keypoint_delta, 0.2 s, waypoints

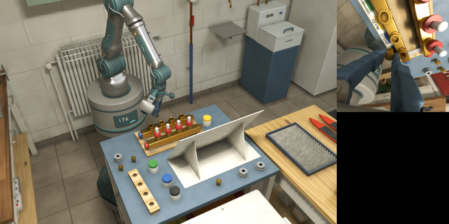R -118 978 1214, -19 98 5, -32 -1 -95, 21. Base. Camera 1973, -3 63 78, 100 5 0

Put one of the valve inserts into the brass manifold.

R558493518497501490509502504
